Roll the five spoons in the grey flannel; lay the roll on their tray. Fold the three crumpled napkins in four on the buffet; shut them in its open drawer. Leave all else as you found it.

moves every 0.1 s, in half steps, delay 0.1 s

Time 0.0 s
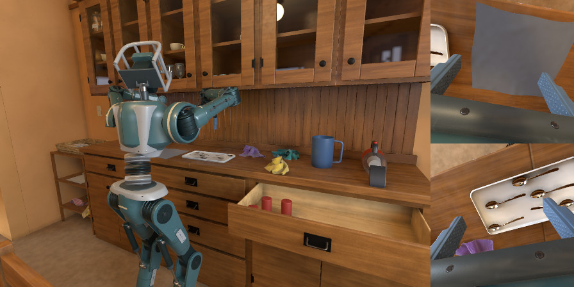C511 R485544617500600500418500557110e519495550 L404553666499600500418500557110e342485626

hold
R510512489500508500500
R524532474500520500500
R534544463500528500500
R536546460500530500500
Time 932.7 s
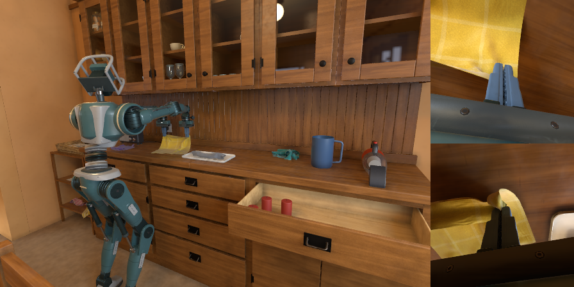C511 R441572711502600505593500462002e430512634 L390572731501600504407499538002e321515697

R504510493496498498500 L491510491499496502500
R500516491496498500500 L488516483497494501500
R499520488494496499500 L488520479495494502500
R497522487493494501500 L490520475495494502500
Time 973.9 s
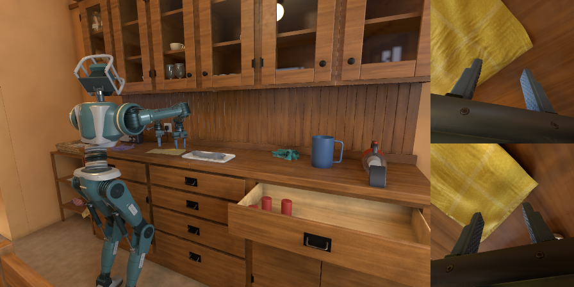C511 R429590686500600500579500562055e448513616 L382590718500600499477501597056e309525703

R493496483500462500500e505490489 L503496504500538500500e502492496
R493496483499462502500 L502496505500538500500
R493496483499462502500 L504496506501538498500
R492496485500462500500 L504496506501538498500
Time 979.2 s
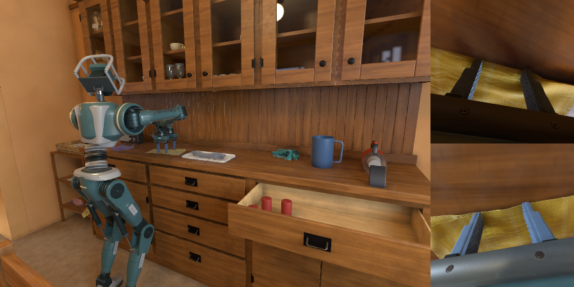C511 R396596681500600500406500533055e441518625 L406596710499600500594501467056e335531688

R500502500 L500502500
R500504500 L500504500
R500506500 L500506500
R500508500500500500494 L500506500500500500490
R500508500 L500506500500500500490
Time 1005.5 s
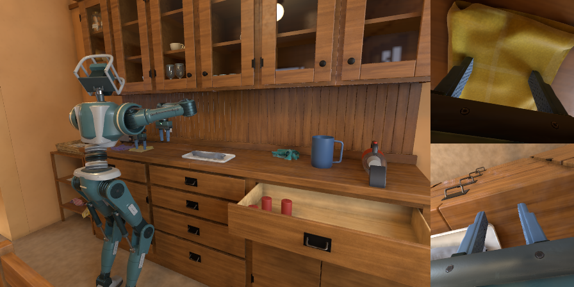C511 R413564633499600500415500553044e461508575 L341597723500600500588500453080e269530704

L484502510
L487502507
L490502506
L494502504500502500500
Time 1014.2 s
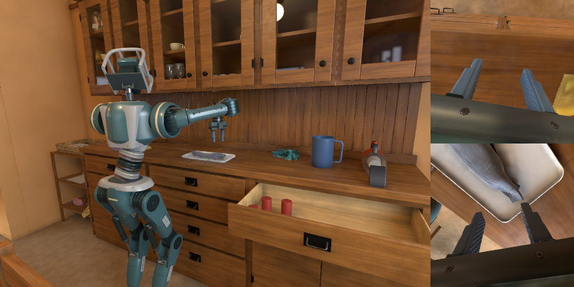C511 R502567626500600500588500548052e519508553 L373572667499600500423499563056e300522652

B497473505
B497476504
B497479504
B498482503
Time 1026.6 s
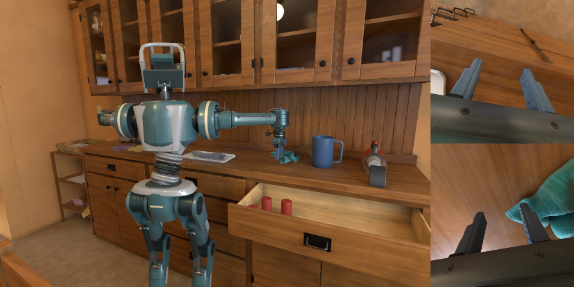C511 R593589596499600499557502582048e573521526 L398572638499600500411500545056e330522608

R517510520500498500500
R510506512
R504502504
hold
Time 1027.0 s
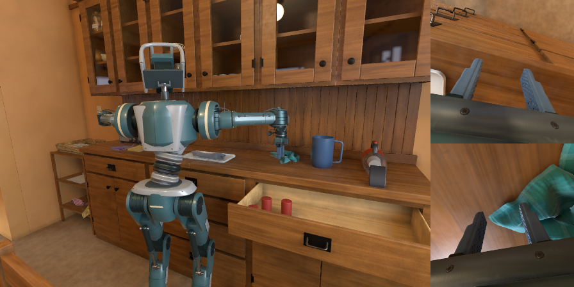C511 R597591601499600499555501583048e573522531 L398572638499600500411500545056e330522608

hold
R500502500501496498500
R500502500501492498500
R502502501500486500500
R502504501500478500500
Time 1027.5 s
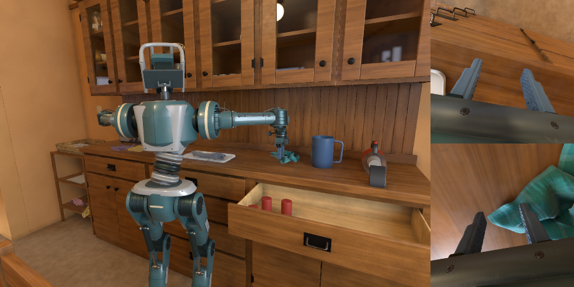C511 R597591601500600500553500585048e573522531 L398572638499600500411500545056e330522608

R502506501500472500500
R502506501501470498500
R502504501501470498500
R502504501500472500500
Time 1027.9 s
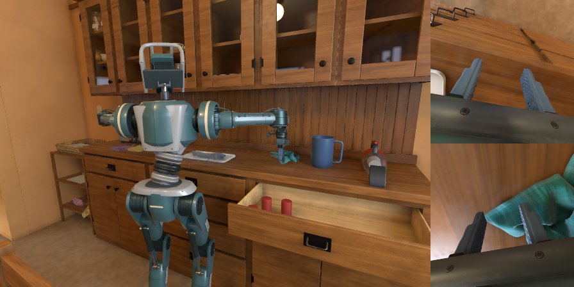C511 R598592601500600500535500594048e573522532 L398572638499600500411500545056e330522608

R502506501500478500500
R502510501500484500500
R502514501
R500516500
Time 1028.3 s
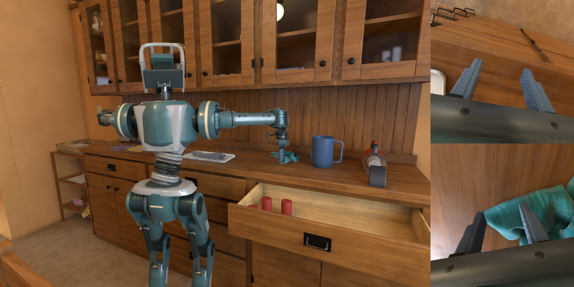C511 R598593601500600500519500598048e573522532 L398572638499600500411500545056e330522608

R500514500
R500510500
R500506500
hold
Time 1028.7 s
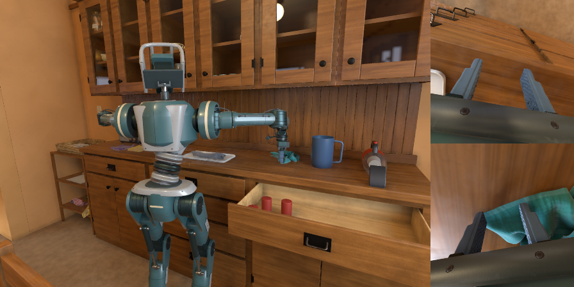C511 R598596601500600500518500598048e573523533 L398572638499600500411500545056e330522608

hold
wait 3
R500504500
R500506500
R500506500
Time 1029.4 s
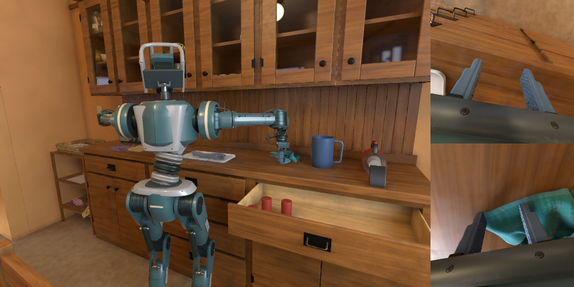C511 R598597601500600500518500598048e573523533 L398572638499600500411500545056e330522608

R500506500
R500506500
R500508500500500500494
hold
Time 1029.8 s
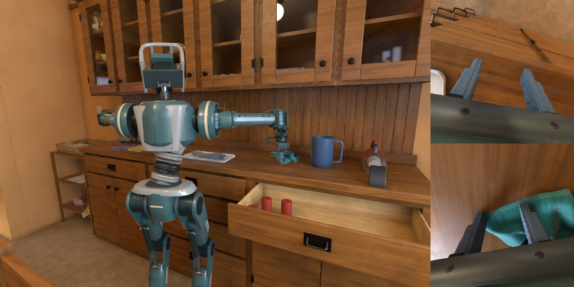C511 R598597601500600500518500598048e573523533 L398572638500600500411500545056e330522608

R500506500
hold
R500506500500500500494
hold
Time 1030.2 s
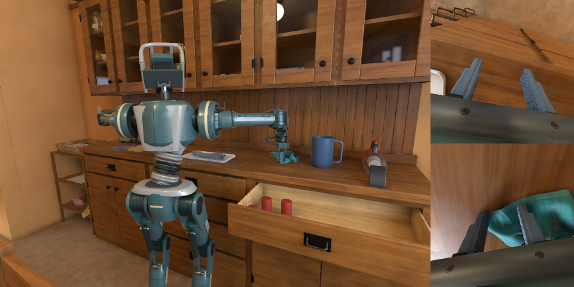C511 R598597601500600500518500598042e573523533 L398572638500600500411500545056e330522608

hold
hold
R501506498500500500494
hold
hold
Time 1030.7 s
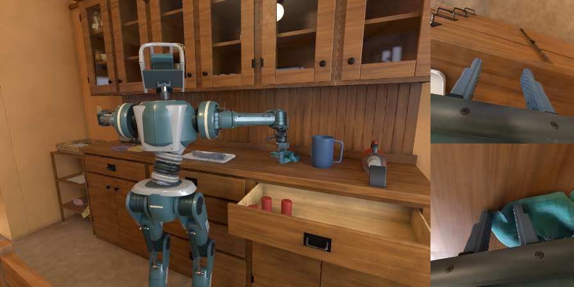C511 R598597601501600500518500598031e573523533 L398572638500600500411500545056e330522608

hold
R501506498500500500496
hold
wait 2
R500506500500500500494
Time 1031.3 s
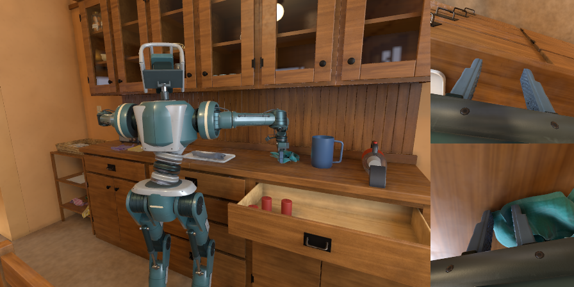C511 R598597601501600500518500598027e573523533 L398572638500600500411500545056e330522608

hold
hold
hold
R500506500500498500495
hold
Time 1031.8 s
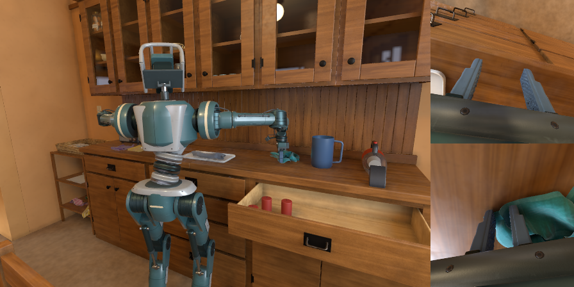C511 R598597601501600500519500598021e573523533 L398572638500600500411500545056e330522608

hold
hold
R501506498500500500495
hold
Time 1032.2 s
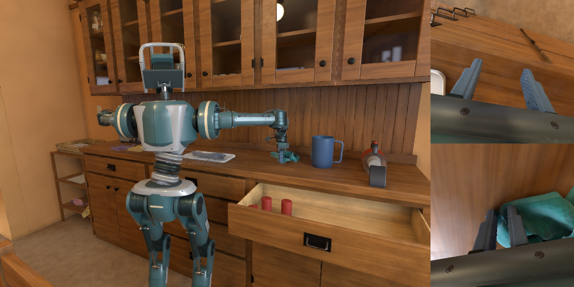C511 R598597601501600500518500598012e573523533 L398572638500600500411500545056e330522608

hold
hold
R500506500499500502496
hold
R500506500500500500500
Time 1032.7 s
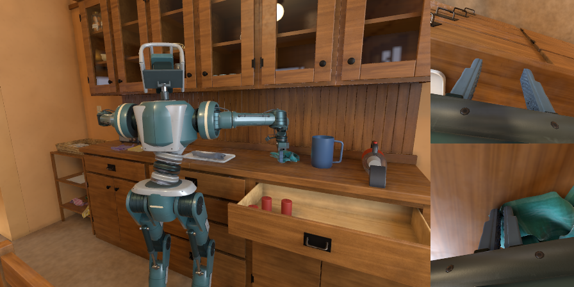C511 R598597601500600500518500598006e573523533 L398572638500600500411500545056e330522608

hold
R501506498500500500497
hold
hold
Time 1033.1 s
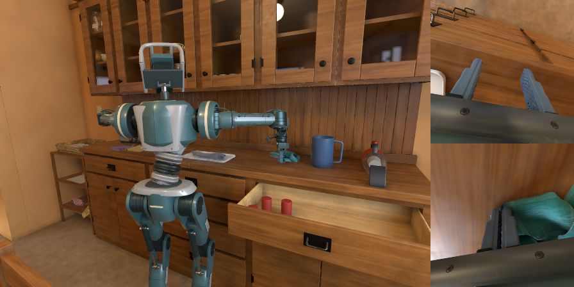C511 R598597601501600500518500598002e573523533 L398572638500600500411500545056e330522608

hold
R501506498500500500497
hold
hold
R500506500500500500504
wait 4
R500504496
R497500492499502502500
R496494487
R494488481499504502500
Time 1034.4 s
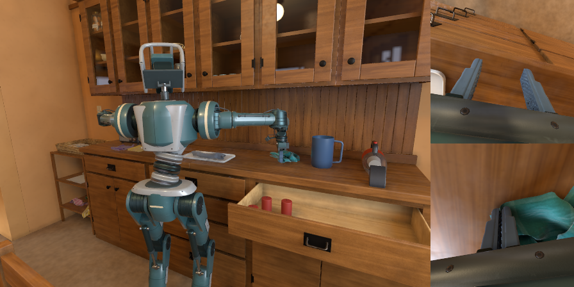C511 R598597601500600500518500598002e573523532 L398572638500600500411500545056e330522608

R489488477
R486494470
R480498461
R476500454
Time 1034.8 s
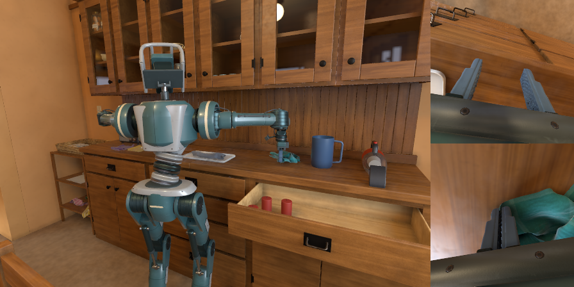C511 R595595596500600500520500598002e573523526 L398572638500600500411500545056e330522608

R471500450
R471500450
R471500450
R471500447497502501500
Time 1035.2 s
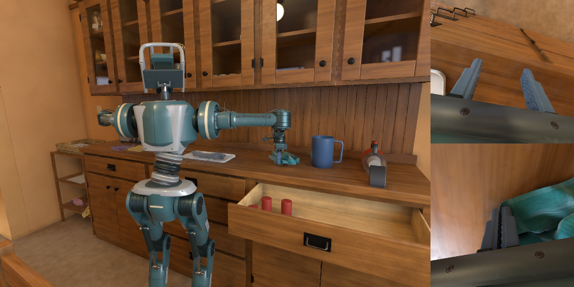C511 R590595585500600500520500598002e572522514 L398572638500600500411500545056e330522608

R471500447
R472500448500502500500
R471500450
R471498450
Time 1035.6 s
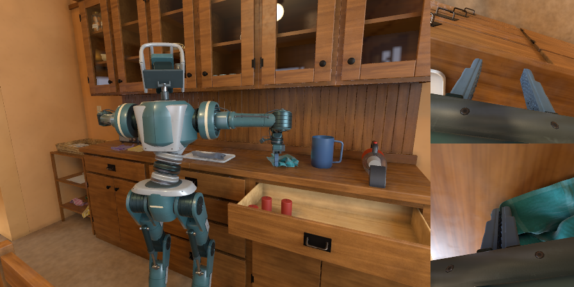C511 R583595574500600499521501598002e569522503 L398572638499600500411500545056e330522608

R471498450e479502449
R473500451e478504451
R478500460e481500461
R482500469e486496470
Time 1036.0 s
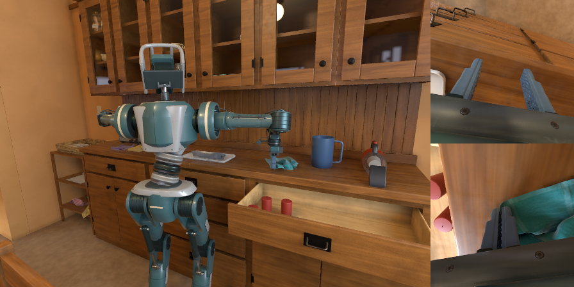C511 R577595563500600500521500598002e564521491 L398573638499600500411500545056e330522608

R487502478e488498479
R492500485
hold
hold
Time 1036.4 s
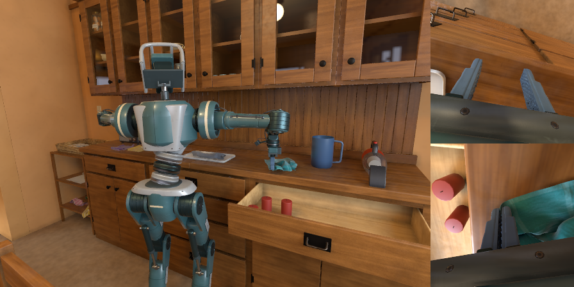C511 R574595558500600500521500598002e562521486 L398572638499600500411500545056e330522608

hold
hold
R499500502
hold
R498500504 B500499498
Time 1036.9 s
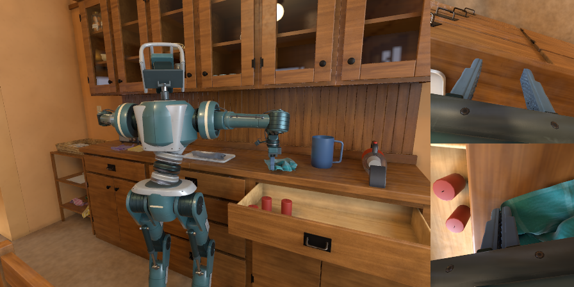C511 R574595558500600500521500598002e562521486 L398572638499600500411500545056e330522608

R499500506 B500499497
R499500506500498500500 B500500496
R498500508 B500501496
R496500512500498500500 B500500495
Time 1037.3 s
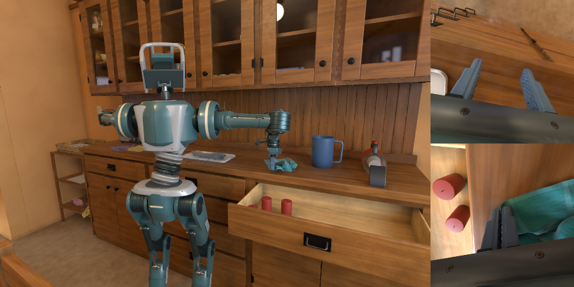C511 R574595558500600500521501598002e562521486 L399572639499600500411500546056e331522608

R498500513500498500500 B500500494
R497502514500498500500 B500500492
R496500516500496500500 B500500491
R495500518 B500500491
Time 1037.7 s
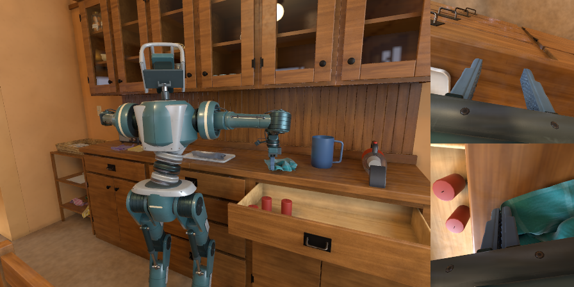C511 R574595558500600499522501598002e563521486 L402572639499600500412500548056e332522610

R495500518500496500500 B500500490
R495500520500496500500 B500500489
R495500522500494500500 B500500488
R495500524500494500500 B500500488
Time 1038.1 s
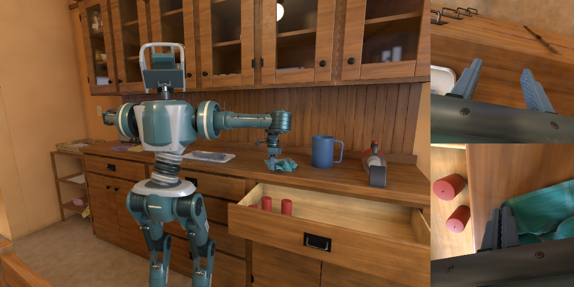C511 R574595558500600499522501598002e563521486 L405572641499600500414500551056e335522614

R494500526500494500500 B500500487
R494500526500496500500 B500500486
R493500528500494500500 B500500485
R492500529500494500500 B500500484
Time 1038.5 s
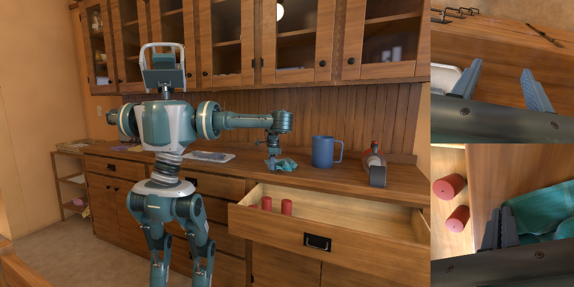C511 R574595558500600499521501598002e564521486 L410572642499600500416500554056e338522618

R491500531500494500500 B500500484
R493500532500494500500 B500500483
R492500534500492500500 B500500482
R491498536502492501500 B500500481
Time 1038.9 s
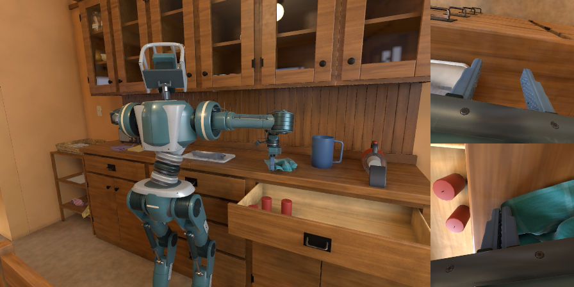C511 R574595558500600499522501598002e565522486 L416572643499600500419500558056e343522622

R491498536502492501500 B500500481
R490500538500492500500 B500500480
R489500539500492500500 B500500480
R491500540501492498500 B500500479
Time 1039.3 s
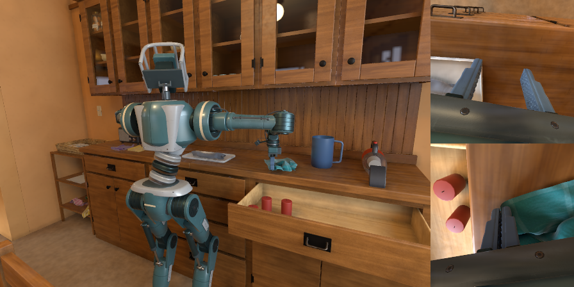C511 R574595558499600499521501598002e566522485 L423572644499600500422500563056e349522628

R491500540501492498500 B500500479
R491500540500492500500 B500500478
R488500541500492500500 B500500478
R489500544500490500500 B500500477
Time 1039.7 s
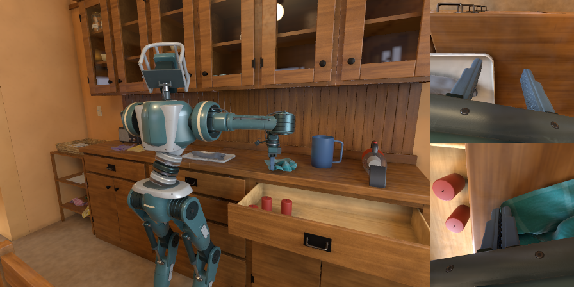C511 R574595558500600500522501598002e567523485 L430572645499600500427500568056e355522633

R489500544500490500500 B500500477
R489500544500490500500e514496543 B500500477
R488500546500490500500 B500500476
R488498546502490501500 B500500476
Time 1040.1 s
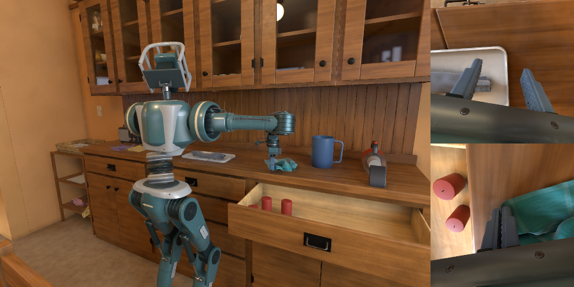C511 R574595558500600499521501598002e567523485 L439572645499600500432500573056e363522639

R488500546500492500500 B500500476
R488500546500490500500 B500500475
R487500547500490500500 B500500475
R487500547500490500500 B500500475
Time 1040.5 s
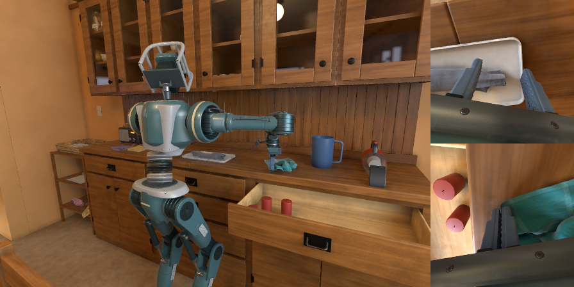C511 R574595558500600499521501598002e566523485 L447572645499600500437500578056e371522644

R487500547500490500500 B500500475
R487500547502490501500 B500500475
R487500547502490501500 B500500475
R487500547501490498500 B500500475
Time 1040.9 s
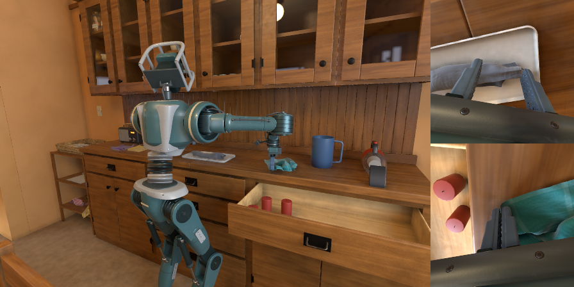C511 R574595558499600500521500598002e565524485 L456572643499600500443500582056e381522648

R489500548501490498500 B500500474
R487500547500490500500e506492546 B500500475
R487500547500490500500e505496547 B500500475
R489498548500490500500e504498545 B500500475
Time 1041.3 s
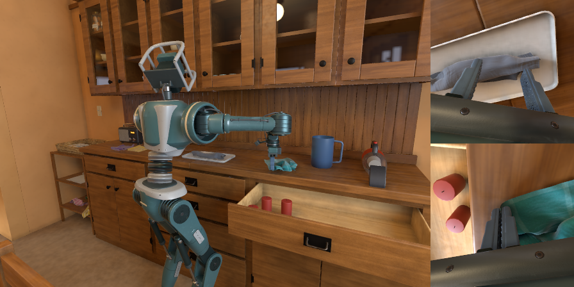C511 R574595558500600500521500598002e563523485 L465573642499600500450499586056e390522652

R487500547500490500500 B500500475
R487500547500490500500 B500500475
R488500546500490500500 B500500475
R488500546500490500500 B500500476
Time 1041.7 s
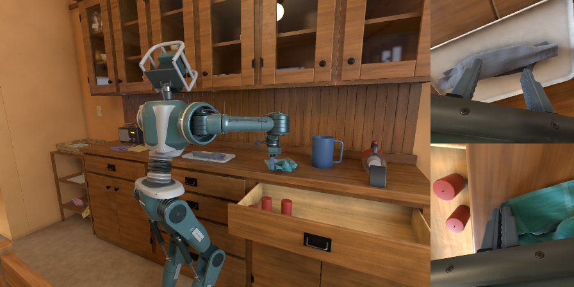C511 R574595558500600499521501598002e561524486 L474572639499600500457500590056e400522656

R488500546500490500500 B500500476
R488500546500492500500 B500500476
R489500544500492500500 B500500477
R490500542500490500500 B500500477
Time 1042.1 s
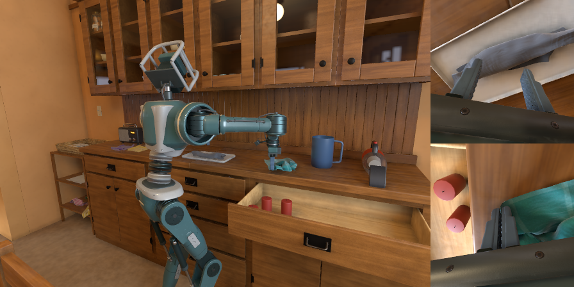C511 R574595558499600499522501598002e559524486 L482572636500600500463500593056e409522658

R490500542501490498500 B500500478
R490500542501492498500 B500500478
R488500541500492500500 B500500478
R489498539500492500500 B500500478
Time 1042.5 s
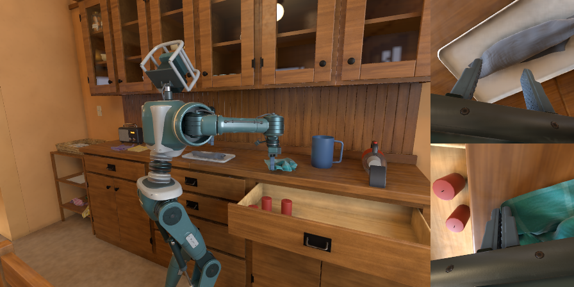C511 R574595558500600499522501598002e556525487 L489572633500600500470500595056e418522660

R492500538502492501500 B501500479
R490500538502492501500 B501500480
R490500538500492500500 B500500481
R491500536500492500500 B499500481
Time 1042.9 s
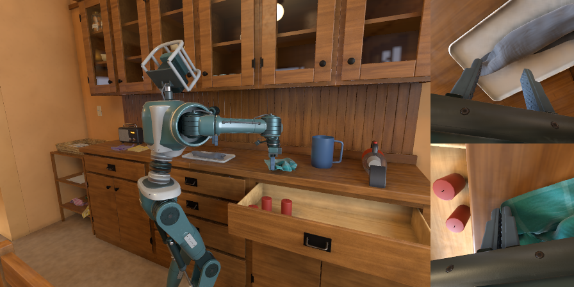C511 R574595558499600500522500598002e553526487 L496572630500600500476500597056e427522661

R491500536500492500500 B500500482
R492500534500494500500 B500500483
R493500532500494500500 B500500483
R492500529500494500500 B500500484
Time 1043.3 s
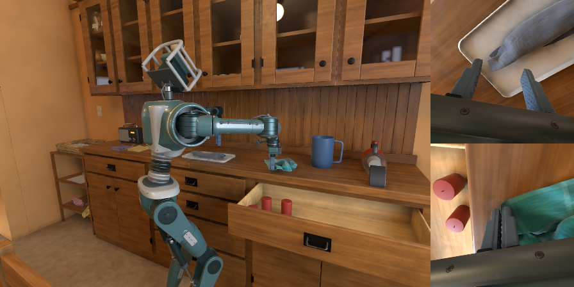C511 R574595558499600500522501598002e551526488 L501573626500600500481500598056e434522661

R493500528500494500500 B500500485
R493500528500494500500 B500500485
R494500526500494500500 B500500486
R493500523500494500500 B500500487
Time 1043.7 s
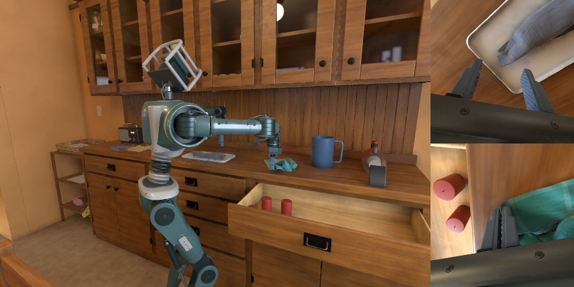C511 R574595558499600500522501598002e548527489 L506572623500600500486500599056e441522661

R494500521 B500500488
R495500522500496500500 B500500488
R496500521500496500500 B500500489
R495500518501496498500 B500500491
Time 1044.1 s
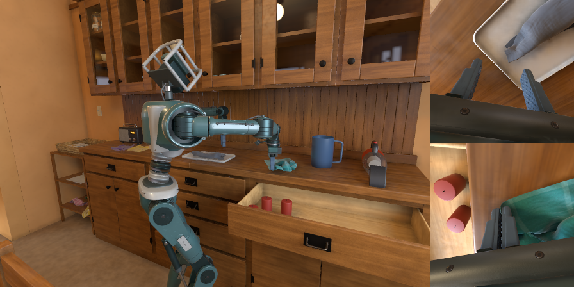C511 R574595557499600499522501598002e546527489 L509572620500600500489500599056e446522661

R496500516501496498500 B500500492
R497500514500496500500 B500500492
R497500514 B500500493
R496500512500498500500 B500500494
